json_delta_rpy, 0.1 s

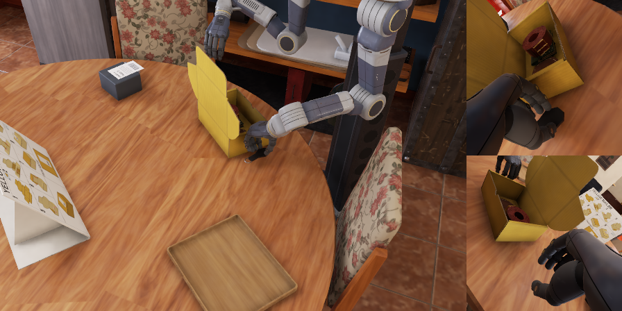R 353 -301 137, 15 21 -97, 55 80 25, 26, tips 15 26 124, 21 67 125, 4 67 125, -13 68 122, -27 70 110. L 368 155 55, 1 -1 -100, -35 93 -1, 21, tips 15 -29 124, 21 -64 125, 4 -67 125, -12 -63 121, -28 -63 109. Base. Camera 856 1138 1038, -27 -68 -68, -94 35 2

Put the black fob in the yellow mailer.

{"right": {"grip": 0.28}, "left": {"position": {"x": 0.0, "y": -0.1, "z": 4.7}, "grip": 0.07}}
